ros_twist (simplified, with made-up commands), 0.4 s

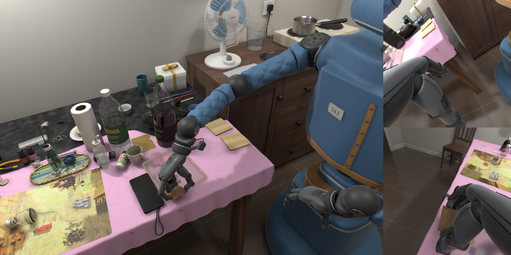R 756 -104 27, -6 43 -90, 100 2 -5, 28, tips 17 17 108, 27 77 109, 6 45 66, -13 41 58. L 419 132 -1, 0 0 -100, -9 100 0, 96, tips 17 13 122, 29 -106 123, 6 -107 125, -18 -107 121. Camera 921 400 720, -32 -72 -62, -90 44 -5

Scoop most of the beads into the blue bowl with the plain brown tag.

right_twist: {linear: {x: -0.002, y: -0.048, z: -0.023}, angular: {x: -0.32, y: -0.07, z: 0.12}}
right_gripper: {position: 0.013}
right_thumb: {thumb_x: 0.000, thumb_y: 0.000, thumb_z: 0.000}
right_index: {index_x: 0.000, index_y: 0.000, index_z: 0.000}
right_middle: {middle_x: 0.000, middle_y: 0.000, middle_z: 0.000}
right_ring: {ring_x: 0.000, ring_y: 0.000, ring_z: 0.000}
left_twist: {linear: {x: 0.000, y: 0.000, z: 0.000}, angular: {x: 0.00, y: 0.00, z: 0.00}}
left_gripper: {position: 0.096}
left_thumb: {thumb_x: 0.000, thumb_y: 0.000, thumb_z: 0.000}
left_index: {index_x: 0.000, index_y: 0.000, index_z: 0.000}
left_middle: {middle_x: 0.000, middle_y: 0.000, middle_z: 0.000}
left_ring: {ring_x: 0.000, ring_y: 0.000, ring_z: 0.000}
